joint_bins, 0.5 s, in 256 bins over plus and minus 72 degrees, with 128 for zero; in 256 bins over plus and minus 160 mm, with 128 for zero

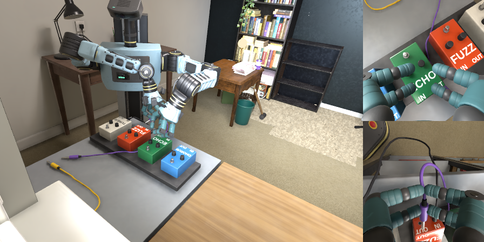R joints 119 0 -108 93 107 -61 40, 419 124 796, 20 19 -96, 63 72 27, 0, tips 19 -6 108, 19 8 108, -19 12 108, -19 -11 108. L joints 91 36 -80 70 -71 76 -133, 601 112 840, 12 -53 -84, -97 -22 0, 23, tips 19 20 109, 19 -20 109, -19 -20 109, -19 20 109. Torso joints 474. Base. Camera 1324 84 1324, -85 15 -50, 13 99 6

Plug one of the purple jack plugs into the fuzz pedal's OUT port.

126 128 126 128 126 130 128 0 128 128 128 128 128 128 128 128 128 128 128 128 128 128 128 128 128 128 128 53 128 128 128 128 128 128 128 128 128 128 128 128 128 128 128 128
